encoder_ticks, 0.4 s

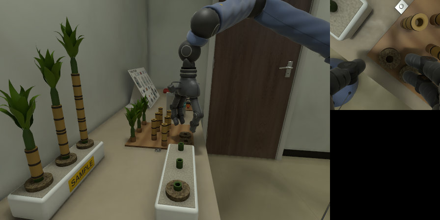R joints 123 18 -124 95 -64 29 -146, 812 -52 104, 0 1 -100, 64 -77 0, 62, tips 0 -43 177, 15 41 178, -15 41 178. Torso joints 464. Base. Camera 796 566 344, 15 -94 -29, -99 -16 1
3446,2249,636,3125,1320,2377,392,62,0,-43,177,15,41,178,-15,41,178,464,0,0,2048

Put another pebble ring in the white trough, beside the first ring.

3451,2311,584,3154,1343,2355,300,62,0,-43,177,15,41,178,-15,42,178,464,0,0,2048
